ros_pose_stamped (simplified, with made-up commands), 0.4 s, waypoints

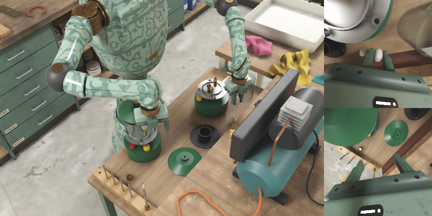R 461 -360 247, 0 1 -100, 65 76 0, 85. L 542 102 87, 1 0 -100, 41 91 0, 24. Base. Camera 1049 -919 1209, -48 50 -72, 77 64 -6
right_pose: {position: {x: 0.4614, y: -0.3595, z: 0.2472}, orientation: {x: -0.345, y: -0.939, z: -0.002, w: 0.003}}
right_gripper: {position: 0.0853}
left_pose: {position: {x: 0.5419, y: 0.1023, z: 0.0873}, orientation: {x: 0.212, y: 0.977, z: 0.000, w: 0.007}}
left_gripper: {position: 0.0244}
base: {forward: 0.0000, left: 0.0000, turn_left: 0.000}

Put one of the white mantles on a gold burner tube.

right_pose: {position: {x: 0.4613, y: -0.3597, z: 0.2473}, orientation: {x: -0.345, y: -0.939, z: -0.002, w: 0.003}}
left_pose: {position: {x: 0.4910, y: 0.0801, z: 0.1911}, orientation: {x: 0.297, y: 0.955, z: -0.002, w: 0.003}}
left_gripper: {position: 0.0233}
base: {forward: 0.0001, left: -0.0001, turn_left: 0.000}
